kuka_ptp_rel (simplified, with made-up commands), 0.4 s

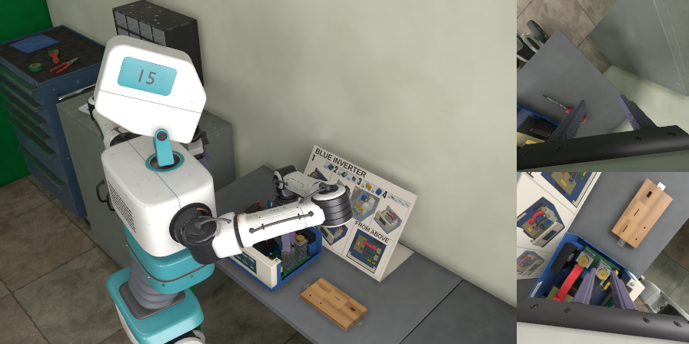R joints 105 29 -114 113 -86 69 135, 394 -101 121, 2 0 -100, -81 -59 -1, 34. L joints 96 88 -96 141 -109 84 -151, 359 354 177, 32 12 -94, 39 89 24, 80. Torso joints 377. Base. Camera -339 -1123 1285, 43 69 -58, 84 -55 -4

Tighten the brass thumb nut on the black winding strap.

R: PTP_REL {A1 6.29, A2 11.16, A3 -0.94, A4 11.31, A5 -6.65, A6 1.20, A7 1.66}
R: GRIP(79.5)
